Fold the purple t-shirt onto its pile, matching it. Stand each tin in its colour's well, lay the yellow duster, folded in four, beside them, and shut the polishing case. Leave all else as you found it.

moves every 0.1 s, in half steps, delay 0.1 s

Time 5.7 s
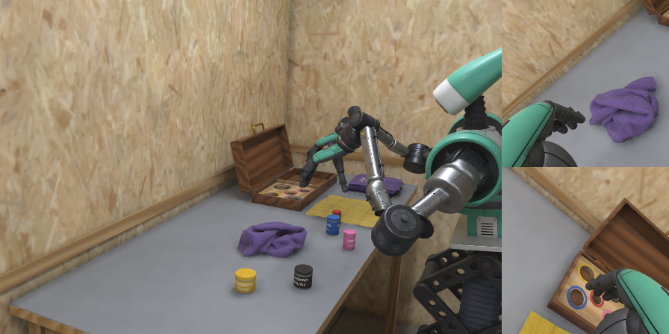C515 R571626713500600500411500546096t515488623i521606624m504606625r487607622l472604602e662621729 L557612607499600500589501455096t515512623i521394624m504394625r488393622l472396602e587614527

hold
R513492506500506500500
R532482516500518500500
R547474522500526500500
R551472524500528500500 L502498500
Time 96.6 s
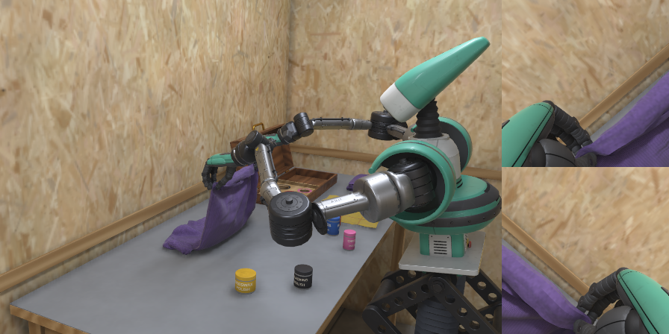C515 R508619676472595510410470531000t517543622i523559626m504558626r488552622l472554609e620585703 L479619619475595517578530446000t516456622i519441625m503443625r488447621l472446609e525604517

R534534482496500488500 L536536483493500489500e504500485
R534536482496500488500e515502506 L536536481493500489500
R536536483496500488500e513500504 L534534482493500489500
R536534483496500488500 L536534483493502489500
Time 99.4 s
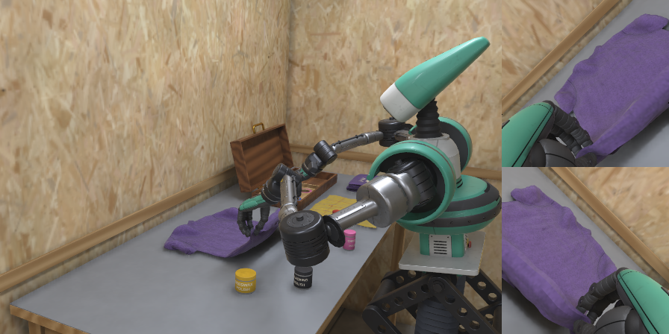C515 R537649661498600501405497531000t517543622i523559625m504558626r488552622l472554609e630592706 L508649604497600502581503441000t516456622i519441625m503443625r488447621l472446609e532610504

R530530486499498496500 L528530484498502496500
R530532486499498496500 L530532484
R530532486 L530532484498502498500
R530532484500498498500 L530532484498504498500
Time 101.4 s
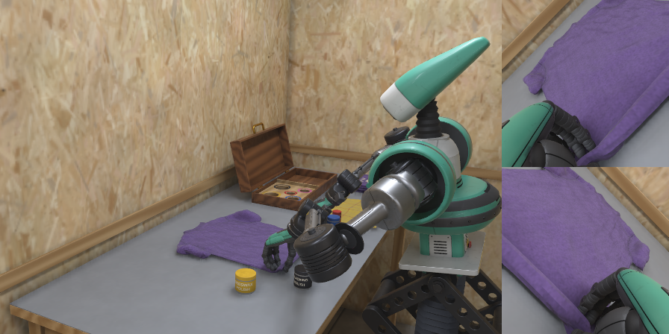C515 R557670651500600500403500526013t515533625i521561626m504560625r488561622l472563609e638601706 L527670594500600500578500437012t515467625i521440625m504440625r488439621l472438609e540613493

R506502499t500494500i500507500m500508500r500506500l500505500 L505504495t500504499i500493499m500491500r500494500l500494500
R506502499t500496500i500504500m500505500r500503500l500503500 L505504495t500502500i500496500m500494500r500498500l500497500
R506502499t500492500i500508499m500508500r500506500l500506500 L505504495t500506500i500492500m500491500r500494500l500494500
R506502501i500506499r500503500l500503500 L505502495i500493500m500493500
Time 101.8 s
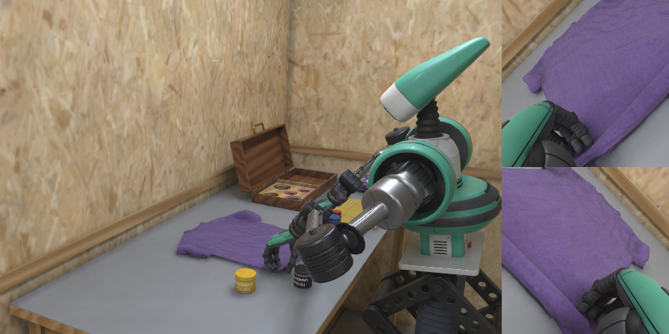C515 R558670651500600500403500526025t515527625i521567625m504568625r488566622l472568609e639601706 L528670593500600500578500437024t515472624i521433625m504432624r488434621l472432609e541613492

R506500501t501491499i500508499m500508500r500505500l500506500 L505502495t500506500i501491500m500492501r500494500l500495500
R506500499i500506500r500504500l500504500 L503502496m500494501
hold
Rt500507500i500500501m500500501r500499500l500499500 Li500498501m500498501
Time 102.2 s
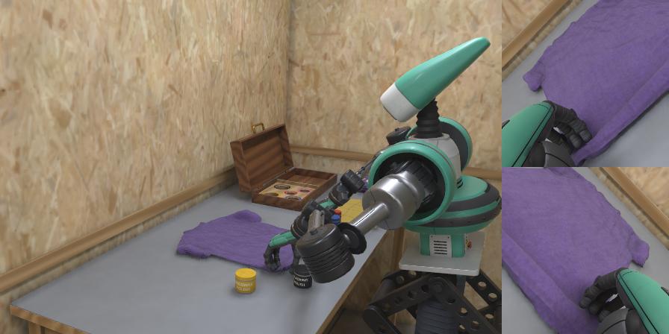C515 R560670651501600500403501526042t515519624i521575624m504576625r487571622l472574609e640601706 L529670592500600500578500437038t515477624i521425624m504425625r488428621l472427609e541612491

Rt501519498i500493500m500495500 Li500500501m500499501
Rt499501501i500500501m500499501r500501500l500501500 Lm500500501
Rt500499500i500500501r500501500l501500500 Li500501501m500501501
Rt500507498i500494499m500497499r500497500l500497500 Li500502500m500501501
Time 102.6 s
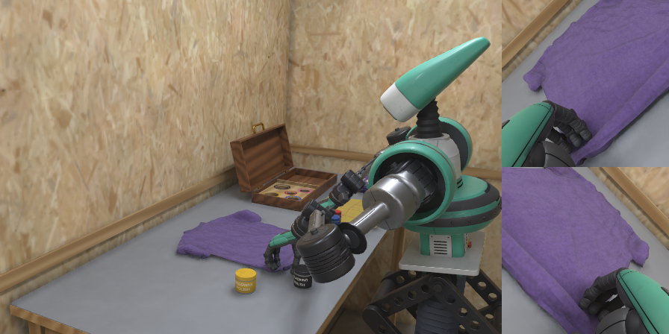C515 R560670651500600500403500526029t516529623i521573625m504574625r487571622l472573609e640601706 L529670592500600500578500437039t515479624i521425625m504424625r488427621l472426609e541612491

Rt501519495i500490498m500494499 Lm500501501
Rt501514497i500492498m500496499 Li499502500m500502501
Rt500504500i500497500m500498500r500498500l500498500 Li499502500
Rt500496502m500499501r500497500l500497500 Lm500502500
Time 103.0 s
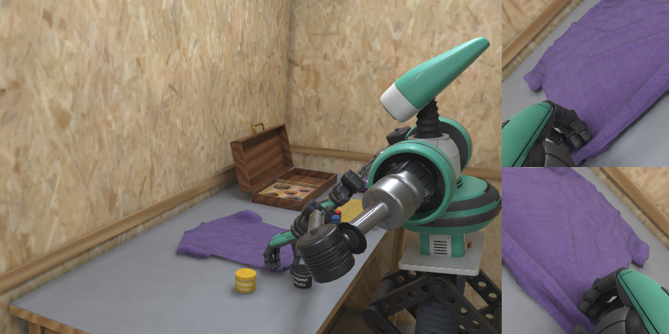C515 R560670651501600500403501526013t516540620i521566624m504569624r488568622l472571609e640601706 L529670592500600500578500437038t515479624i521426625m504426626r488427621l472426609e541612491

Rt499494503i500501501r500497500l500497500 Li500502500
Rt500495502r500497500l500497500
Rm500499500r500498500l500497500 Lm499501500
Rm500499500r500498500 Li500502500
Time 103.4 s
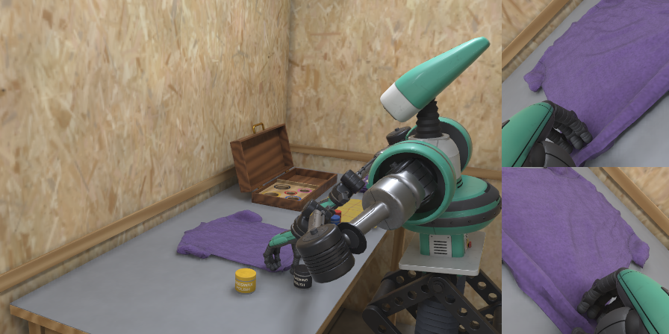C515 R560670651501600500403500526018t516534623i521566625m504568625r488565622l472567609e640601706 L529670592500600500578500437036t515479624i521428626m504428625r488427621l472426609e541612491

Rt500498500
Rt499497500 Lm500501500
Rt499497501i500501501
R500498500 L500502498t500501500i501500500m500499500r500499500l501498500
R498490500t500495501i500503501m500502501r500504500l500503500 L500496498
R496478501500498500500t500492500i500505500m500504500r500508500l500508500 L498484498i500499500l500499500
R496458501t500490500i500506500m500505500r500510500l500510500 L496466501500502500500m501499500
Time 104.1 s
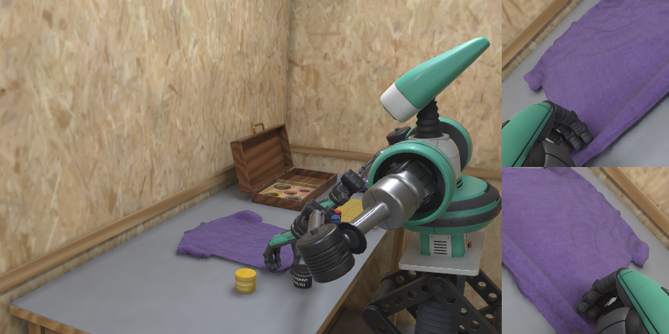C515 R560670651501600500403501526022t515531624i521567625m504568625r488563622l472565609e640601706 L529670592500600500578500437036t515479624i521428626m504428625r488427621l472425609e541612491

R494444501500496500500t500493500 L492450501500506500500
R492436497500492500500i500502500 L484442502500508500500
R487438492500488498500t500501500i500498500m500499500r500499500l500499500e492468503 L476444505498510502500
R484446484500482500500i500498500m500498500r500498500 L465450509498514502500
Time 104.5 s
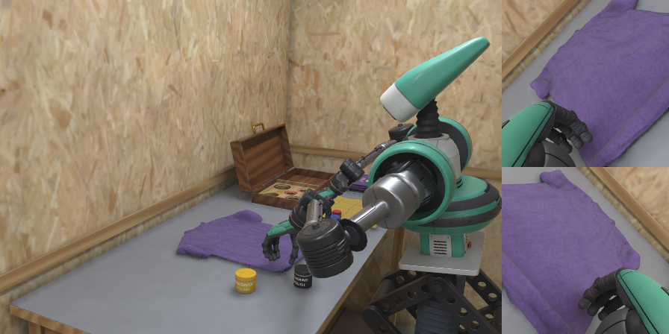C515 R558659651500600500403500523037t515521624i521573626m504573625r488574622l472575609e641597707 L527661592500600500576500435037t514479624i521427626m504427625r488426621l472425609e541609490

R479458476500478500500 L455458510498520502500
R476472469500474500500 L445466511497524504500
R473480463500470500500 L439472514497526506500
R473484461498468500500 L435476514497528506500
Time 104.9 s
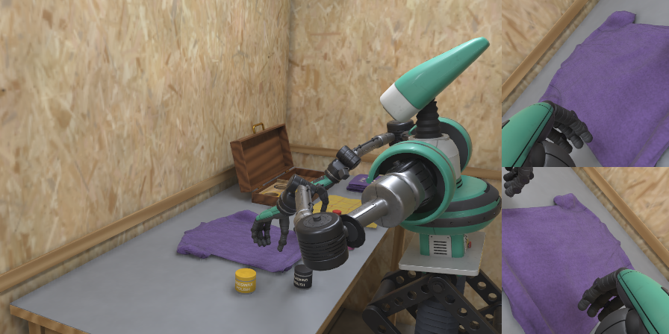C515 R554650646501600500400501508034t515523624i521571625m504571625r488572622l472574609e637592707 L519652594498600498566500425037t514479624i521427626m504427625r488426621l472425609e539605491

R473484461498466500500 L433476515497528506500e486488514
R471486461500466500500 L433476515497528506500
R473488461500466500500 L435478514497528506500
R473490459498468500500 L435482514497530506500
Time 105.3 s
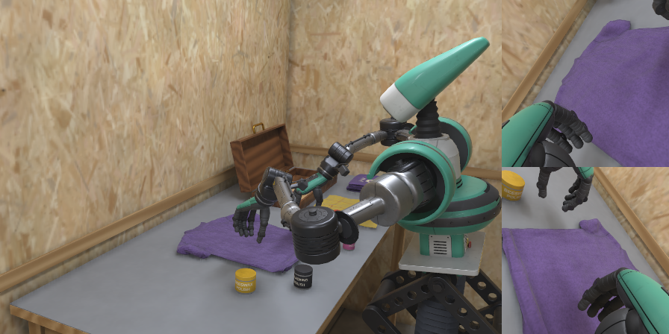C515 R548647638501600500401501484033t515523624i521571625m504571625r488572622l472574609e630591706 L505647597493600496550500414037t514479624i521427626m504427625r488426621l472425609e536603494

R470492455498468500500i500499500r500499500l500499500 L438486516497530508500
R470496453498468500500t500505499i500497499m500499499e452492484 L440492520499530508500
R471502449500466500500t500500501i500499500m499500500 L444500521499530508500
R469508446500466502500t500504500i500498500m500499500 L446508523499530508500
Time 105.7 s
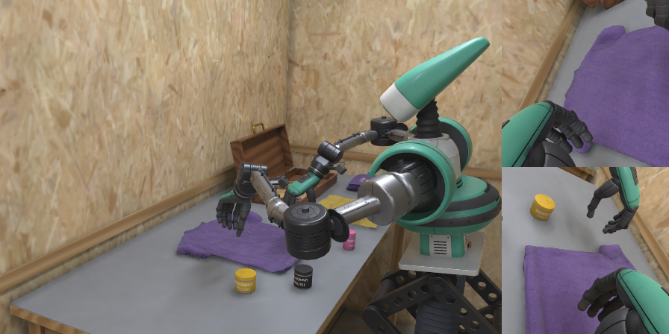C515 R542646629501600500408501461032t515523624i521570625m504571625r488571622l472573609e620590703 L492644601487599496531500405037t514479624i521427626m504427625r488426621l472425609e532604500

R468512442498468502500t500499501i500501501 L449512527499530510500
R468516442498468500500t500499500 L453518528501530510500
R468516442498468500500i500501500 L455518528501530510500
R468516440498466500500 L455520526501530510500
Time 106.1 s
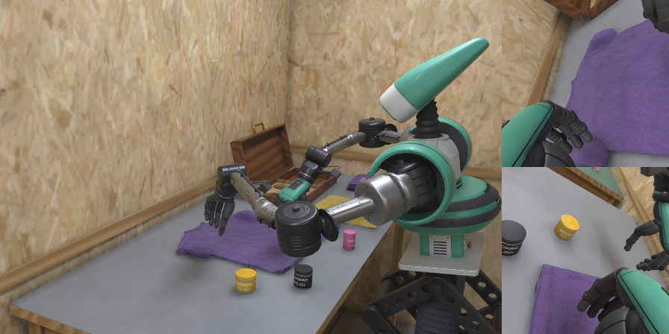C515 R536648618501600500420501441030t515525625i521570626m504570625r488571622l472573609e609592698 L481646606481598499510501400037t514479624i521427626m504427625r488426621l472425609e529607509

R468516440500466502500e444510457 L453520526499530510500e486504550
R468518440500468502500e446512453 L451520528499530510500
R468516442498470502500e452514454 L453518528501530510500
R473516449498472500500 L461518523501528508500
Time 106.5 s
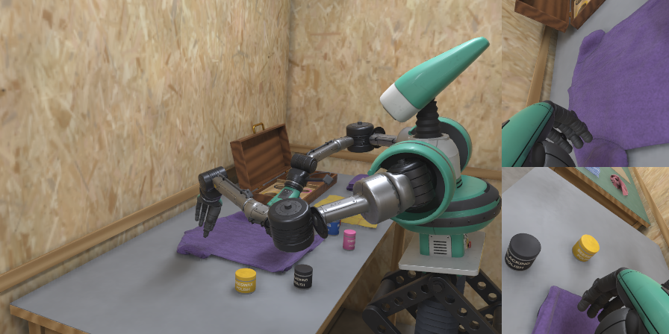C515 R529652605501600501436501423032t515523625i521570625m504570625r488571622l472573609e597594689 L471650612475597504488501401037t515479624i521427626m504427625r488426621l472425609e526608519

R479510458500476500500 L468512518501522508500
R486508472500484500500 L477508513501514506500
R492504483500492502500 L489504507501508504500
L496500502
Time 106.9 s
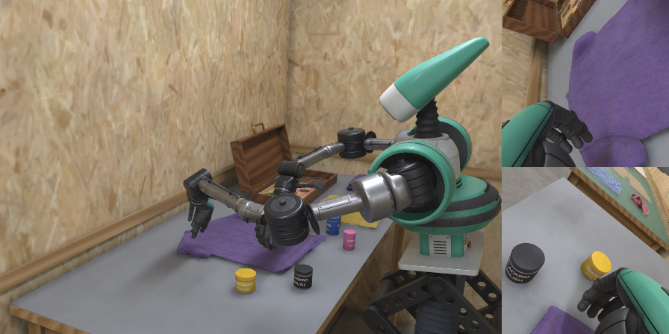C515 R524654596501600500450501413032t515523625i521570625m504570625r488571622l472573609e589597681 L464653617472596509472500404037t515479624i521427626m504427625r488426621l472425609e524609529

R500500498498498500500
hold
R500500500500500500500 L500500500
Rt500501500i500499500r500497500l501497500
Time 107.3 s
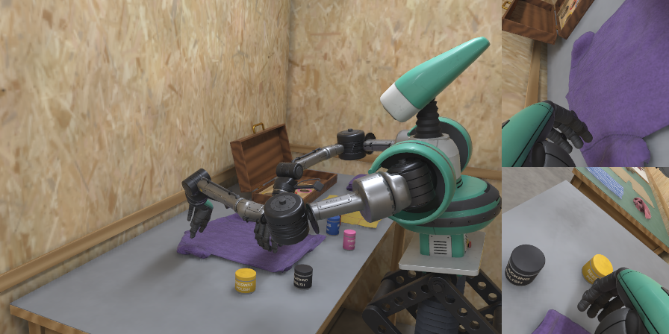C515 R524655595501600500452500412032t515523625i521570625m504570625r488571622l472573609e589598680 L463653617471595509471500404037t515479624i521427626m504427625r488426621l472425609e524609530

R500502500t500506499i500497499m500499500 L500504500
R500508500t500502500i500499500r500499500l500499500 L498510500500502500500
R500518498t500503499i500498500r500499500l500499500 L496518501500504498500
R499526494t501508498i500495499m500498499 L494526503500506498500
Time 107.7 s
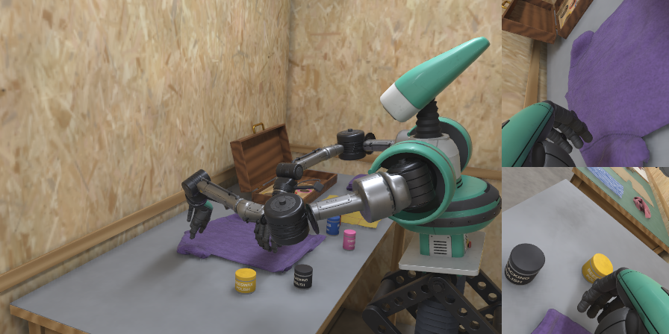C515 R523655595501600500452500413027t515527624i521568625m504569625r488568622l473571609e589598680 L463654617471595509470500404037t515479624i521427626m504427625r488426621l472425609e524610531

R499532494t501500500i500499500m500501500 L494532503498506498500
R499536494t500504499i500498499m500499500 L494536503498508498500
R499538494t499495501i500502501m500499501 L492538503500508498500
R501536492e495512491 L492538503500506498500
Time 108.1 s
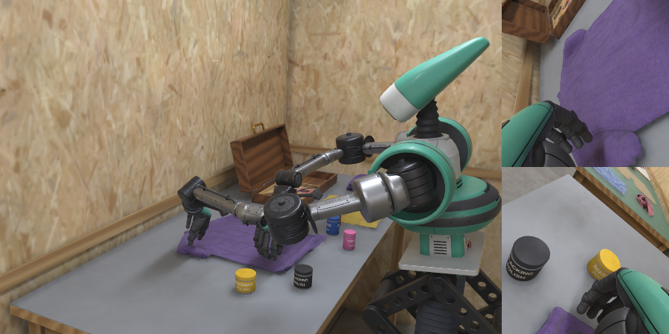C515 R523662594501600500452501413023t516530623i521566625m504569625r488568622l473570609e588602678 L462661618473596509466500406037t515479624i521427626m504427625r488426621l472425609e525611536

R499532494 L494532503500506498500
R499522496 L494524501
R500514498 L496514501500504500500
R502508498 L500508500
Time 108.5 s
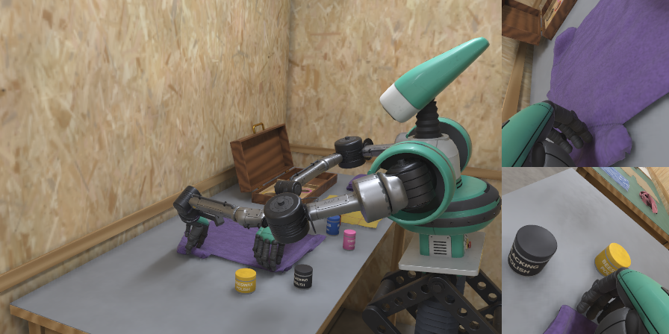C515 R523668593501600500452500413026t515526624i521567626m504567625r488568622l473570609e588604677 L460667618475596510462500407037t515479624i521427626m504427625r488426621l472425609e525613542

L500502500
hold
R500500500
hold
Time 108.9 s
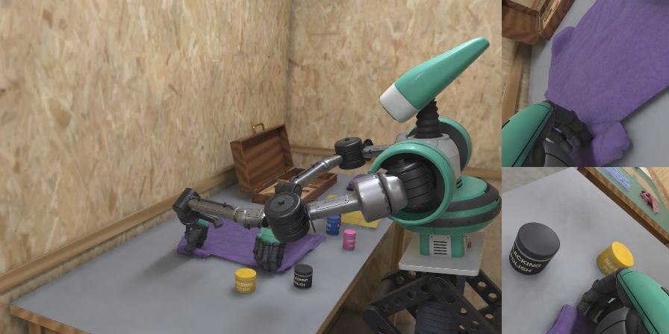C515 R523669593501600500452500412026t515526624i521567626m504567625r488568622l473570609e588605677 L460669618475596511461500408037t515479624i521427626m504427625r488426621l472425609e526613543

L500500500
R500502500 L500502500
R500504500 L500504500
R500506500 L500506500
R500506500 Li500499500
R500508500 L498506500
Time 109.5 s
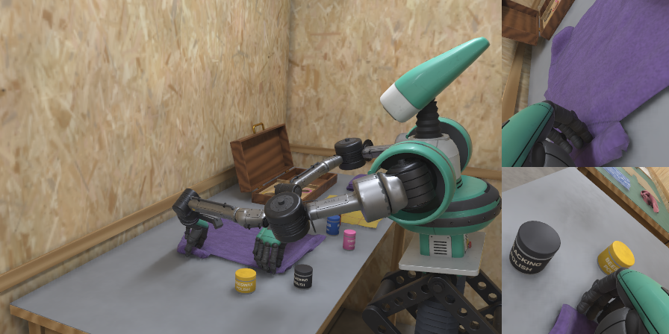C515 R523670593501600500452500413026t515526624i521567626m504567625r488568622l473570609e588605676 L460669618475596511461500408037t515479624i521428626m504427625r488426621l472425609e526613543

hold
hold
R500506500t501500501m500501500
hold
Li501498500
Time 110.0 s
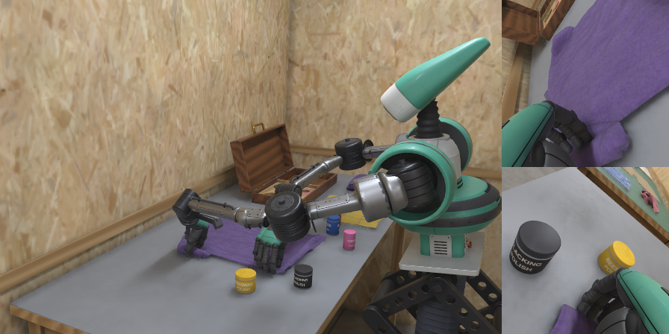C515 R523670593501600500452500413026t515526624i521567626m504567625r488568622l473570609e587605676 L460669618475596511461501408037t515479624i521428625m504427625r488426621l472425609e526613544

Rt501501500
R500506502t501502500i500498500r500497500l500496500 L498506500t501499500i500499500r500504500l500503500
Rt501507499i500496499m500499500r500494500l500493500 L500506502t501493499i500503500m500502500r500506500l500506500
R500504502t501512497i500494498m500497499 L500506502t500496500i500502501m500504500r500503500l500504500
R502504502t502519494i500491497m500495498r500496500 L500506502t500497500i500503501m500504500r500502500
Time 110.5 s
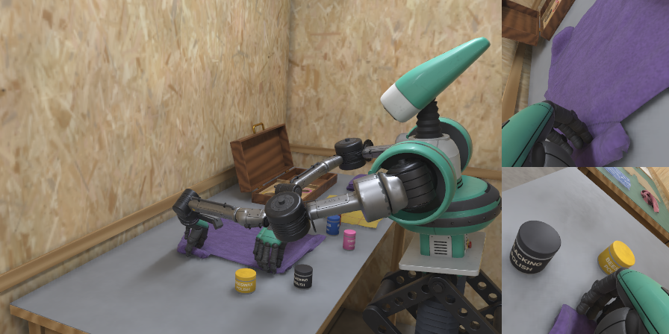C515 R523670593501600500452501413024t515527625i521565625m504567625r488565622l472567609e587605676 L460669619475596511461501408035t515478624i521429625m504427625r488430621l472427609e526613544

R501504504t503523492i499489497m500493498 L500506502t501491498i500504499m500503499r500503500l500502500
R501504504t502519492i499490497l500499500 L500506502t502477493i500511497m500506498r500504500l500504500
Rt502517493i499490497m500494499r500498500l500498500 L500506502t503468488i499516495m500509497r500504500
R500504502t502515493i500489496m500495499r500497500l500497500 L502506502l500503500
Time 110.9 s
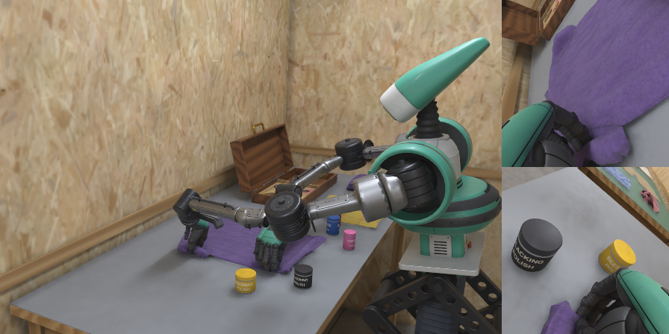C515 R523671593501600500452500412000t516544620i520558623m504561623r488561622l472563609e588606677 L460670620475596511461500408010t516461620i521437623m505434624r488434621l472432609e526613544

R501504504t502517492i500487496m500495499 L502504504t502485494i500510497m500506499r500503500l500503500
Rt502516493m500495499r500497500l500497500 Li500512497m500505499r500504500l500504500
R502506504t502518491i499485495m500495498 L501504504t502485493m500505499
Rt502518491m501494498r500497500l500498500 L501506504t502483492i499514496m500506499r500504500l501504500
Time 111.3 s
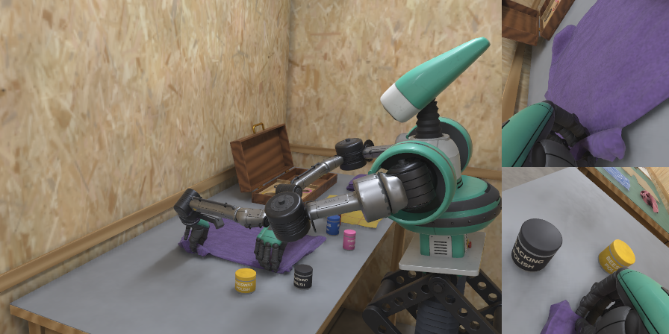C515 R523671594501600500452500412000t516545620i521558624m504559624r488557622l472559609e588606677 L461670620475596511461500408001t517455620i521439624m504439623r488438621l472436609e526613544

R503506506t502520490i499484494m501494498l500498500 L503506506m500506499r500503500
Lt502482491i500515495m500506498r500503500l500503500
R503506506t503521490i500483494m500494498r500499500 L502506504t502481491i500516495m500506498r500503500l500503500
R503506506t503521489m500493497r500499500l500499500 L502508504t502480491m500506498
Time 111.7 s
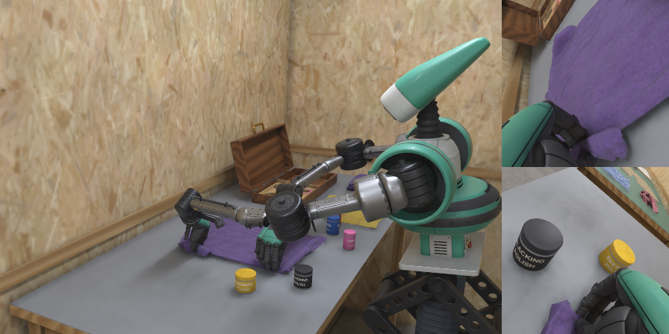C515 R524671594501600499452500413000t516545621i520559625m504558624r488555622l472557609e589606678 L461670621475596511461500408000t517456620i520440624m504441624r488441621l473439609e526613545

Rt503522489i499482493l500499500 L502508504t502480490m500506498
Rm500493497r500498500l500498500 Lt502479490i500516494m500507498r500502500l500501500
Rm500493497 L500508502t502478489i500517493l500502500
Ri498482493 L500506502m501507497
Rt503523488i499481493 Lm501507497r500501500
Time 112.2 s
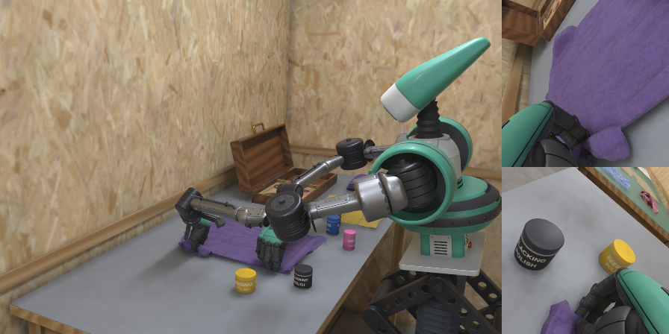C515 R524670594501600499452500413000t517545621i521558625m504557624r488554622l472556609e589606678 L461669621475596511461500408000t517456621i521440625m504442624r488444621l473442609e526613545

R499506504m501493497
Rt503523488m501493497 L500508500
Rm501493497r500499500l500499500
Ri497481492
Li499518494
hold
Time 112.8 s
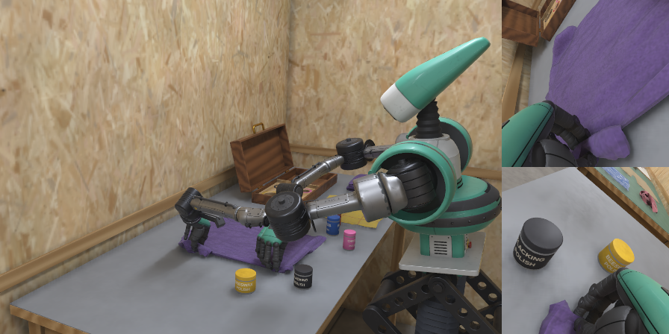C515 R524670595500600499451500413000t517545621i523558626m504556624r488552622l472554609e589606678 L461669622475596511461500408000t517456621i521440625m504442625r488445621l473443609e526613545

Lt502477489i499518493m500507497
Rt502524488 Li499518493m500508497r500501500l500501500
Lt502476488
R500506502 L500508500i498519492r500502500l500502500
R500502502498500500500i498480492m500493497 L502500502496500501500t501476487m501509496
R501496504494500503500m500492497r500499500l500499500 L502492504494500501500
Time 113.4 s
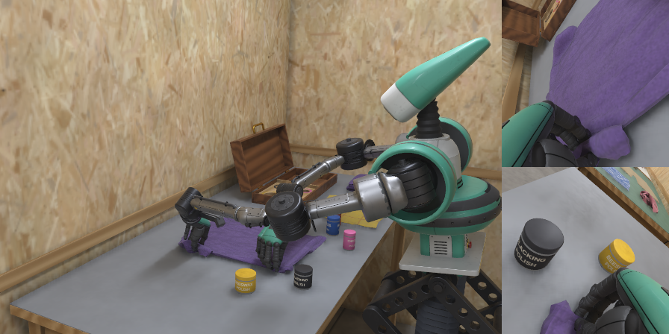C515 R524670595501600499452500413000t517546622i522558626m504556624r488552622l472554609e589606678 L461669622475596511461501408000t518456621i522440626m504443625r488446621l473445609e526613545

R501490506491500505500t503524487 L503482506494500503500i500520492
R503484508489500507500i499479491 L505472509494500503500
R507480509489500507500t503525487r500499500 L508468513493500505500
R508480513489500507500 L508468517493500505500t501475487
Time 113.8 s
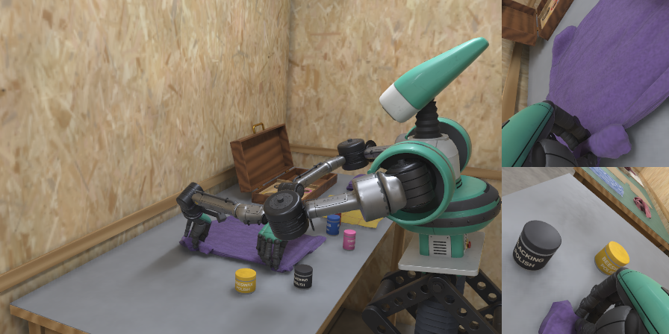C515 R524669595497600494452493413000t515545622i520558626m503555624r488551622l472553609e592607681 L462666623473596507461496408000t518456621i522440626m505444625r488448621l473446609e525612545

R508482517487500508500 L511470523492502503500
R510484519485500508500l500499500 L516472528492502503500
R511484523483500508500m501492497 L518472534491500505500
R513486527483500508500 L521476538491500505500
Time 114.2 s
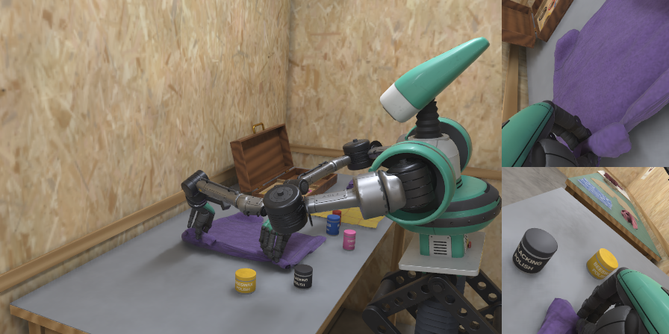C515 R526665598492598485452482414000t514546622i517559626m503555624r488550622l472553609e598608687 L464660627471596502461490409000t518456622i523440626m505444625r488448621l473446609e525609547

R516486528483500508500i502478491 L521480542491500505500
R516492530485500508500 L524486543493500505500
R516496530485500508500 L524494543491500505500
R516500530483500508500t503525486r500499500 L524500543491502505500
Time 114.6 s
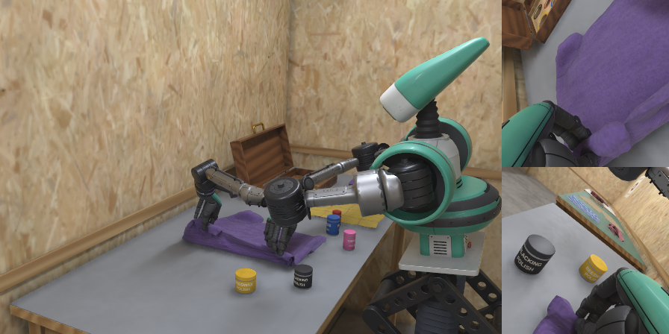C515 R528662604485595473454470417000t516546622i520559626m503554625r488550622l472552609e607612692 L468656635467594496461483409000t518456622i523440626m505444625r488448621l473446609e525606553

R516504528483500508500 L524506543491502505500
R515508526483500508500e546526510 L521512540493500505500
R513510523485500508500 L518516534493500505500
R511512521485500510500 L516520528492500503500
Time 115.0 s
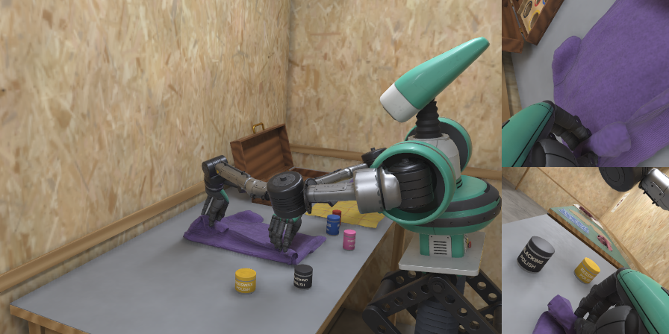C515 R531662609480590462456457421000t516546622i521559626m504553624r488549622l472552609e617618695 L473657643464593490462476411000t518456622i523440626m505444625r488448621l473446609e527605561

R508516517485500508500 L513524525492500503500
R508516515487500508500 L511526521493500505500
R505516509489500507500 L508526513493502505500
R505516505489500505500 L505526507494500503500
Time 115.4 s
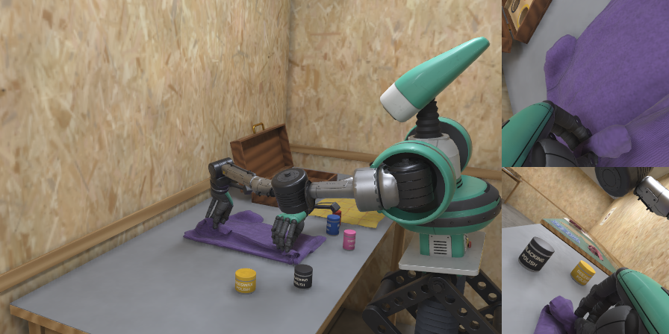C515 R533665613474584453459446426000t516546622i521559626m504553624r488549622l472552609e625625695 L475662649461591485462470412000t518456622i523440626m505444625r488448621l473446609e531604569

R502514504491500505500 L505522505496500502500
R502512504493500505500 L502518504496500502500
L500510500
R500504500498500500500
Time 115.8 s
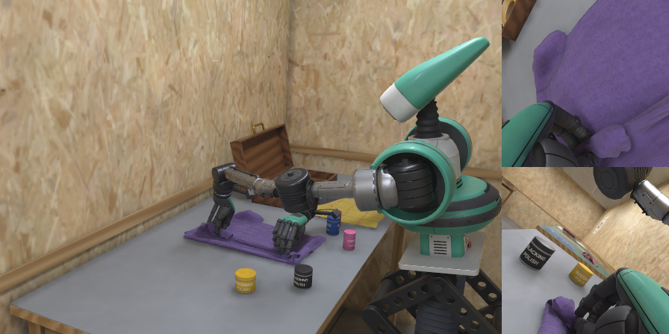C515 R533667613471580447461440430000t516546622i521559626m504553624r488549622l472552609e629630692 L476666650459590482463466414000t518456622i523440626m505444625r488448621l473446609e533605573

hold
hold
R502498500504500498500t503525487 L502500502502500500500t501476487i497520492
R502496500509500495500t501515492i499485494m501499498r500505500l500504500 L502498504504500498500t499486493i498512495m500502498r500495501l499495501
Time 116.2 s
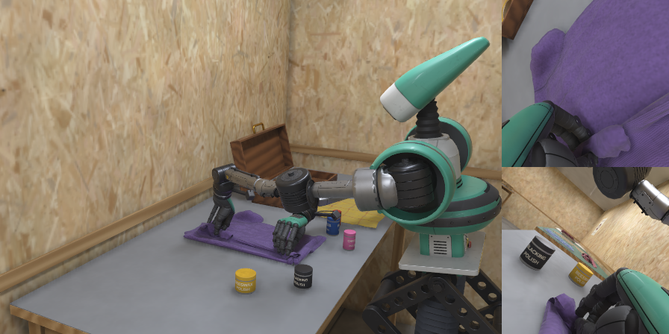C515 R533668613471579447462439431000t516546622i521559626m504553624r488549622l472552609e629631692 L476667650459589482463466414000t518456622i523440626m505444625r488448621l473446609e533606573

R502496502511500495500t499496500i500498498m501507500r500511500l499509500 L502498504506500497500t498507500i499498498m499491500r500488501l499490501
R504498501511500495500t499482502i500507499m500513501r500515501l500516500 L502498504506500497500t497522503i500489500m499488501r500484500l500481500
R504498501511500495500t498480503i500509500m500514502r500509500 L504498503506500497500t497525503i500487500m500485501
R502496502511500493500t499482502i500510500m500509501r500509500 L504498503506500497500t498520502i500488501m500489501r500491499
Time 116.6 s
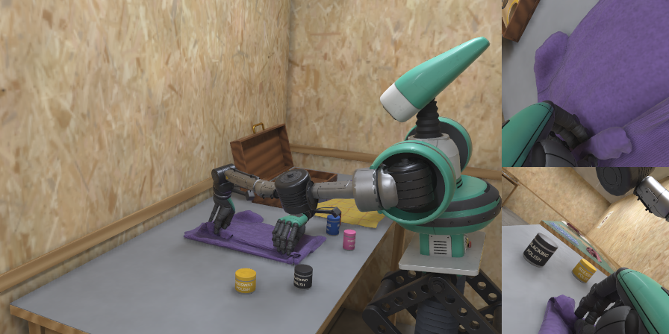C515 R534668614474584452459446427003t516541622i521559625m504559624r488559622l471561609e627627694 L477667651461591485462469413010t517462622i521437624m504437625r488437622l472435610e533606572

R502496502511500493500t500493501i500504500m500503500l501504500e483468512 L502498504506500497500t500507500i500496500m500494500r500494500l500496499
R504498501511500493500t500498500r500504500 L502498504506500497500
R504498501511500495500 L503496506508500497500
R502498502511500495500 L502498504r500499500
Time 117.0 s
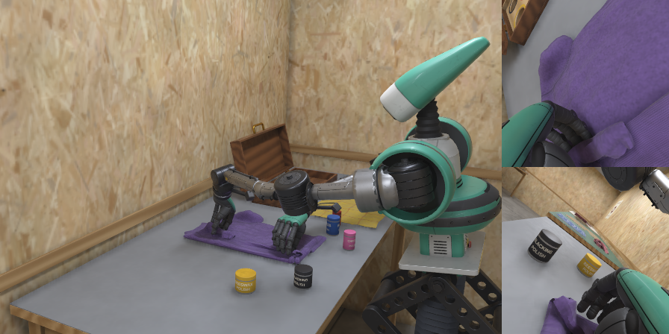C515 R535667614478589459457454423027t515526624i521568625m504568625r488568622l472570609e624621696 L477666652462592488462473412038t515480624i521427625m504427625r488427622l472425609e533607571

R502498502511500495500 L502498504506500499500
R504496501511500495500 L505498505506500497500
R507498505511500495500 L505498507508500497500
R509498511511500495500 L508498513506500499500e497498494
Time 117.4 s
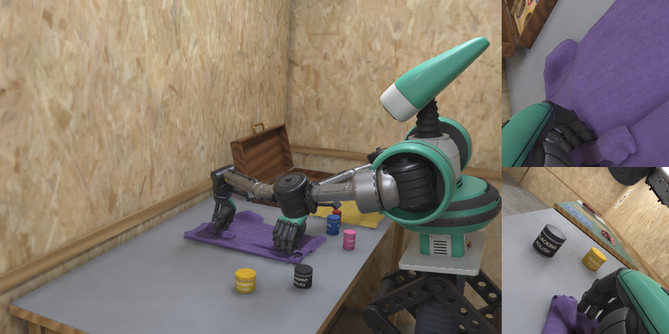C515 R536667615481592467455462419027t515526624i521568625m504568625r488568622l473570609e622617698 L478666653464593493461478410038t515480624i521427625m504427625r488426622l472425609e532608569

R512498513511500495500 L510500515506500499500
R513498510511500493500 L510498515506500499500
R511498511509500493500 L510498515506500499500
R511500511509500495500 L510500513506500501500
